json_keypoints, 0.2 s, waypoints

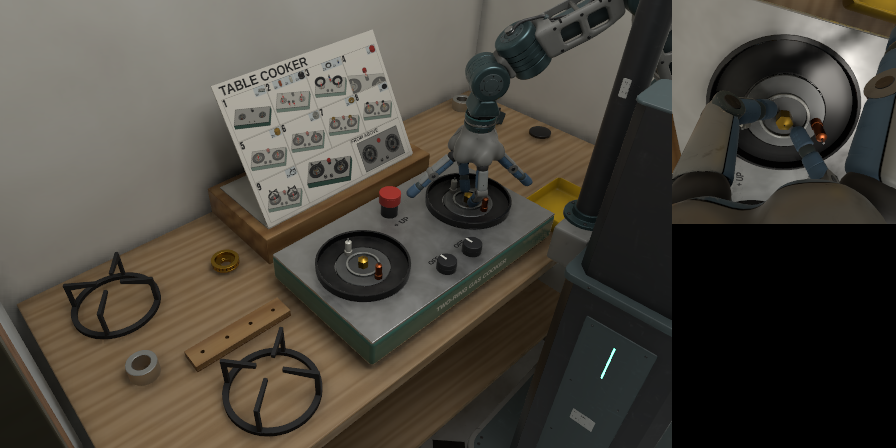R -118 390 103, 0 0 -100, -59 -81 0, 29, tips 0 -24 157, 124 0 138, 0 24 158, -124 0 138. Base. Camera -986 -129 832, 52 56 -64, 72 -69 -2
{"arm": {"points": [-118.0, 390.7, 222.6, -103.8, 410.0, 102.5, -132.4, 370.6, 102.7], "thumb": [0.0, -23.7, 157.0], "index": [123.8, 0.0, 138.3], "middle": [0.0, 24.0, 157.9], "ring": [-123.9, 0.0, 138.1]}, "base": [0.0, 0.0, 0.000]}

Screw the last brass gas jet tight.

{"arm": {"points": [-118.0, 390.4, 222.4, -103.8, 409.9, 102.3, -132.0, 370.0, 102.4], "thumb": [0.0, -23.8, 156.9], "index": [123.4, 0.0, 138.7], "middle": [0.0, 24.1, 157.9], "ring": [-123.3, 0.0, 138.4]}}
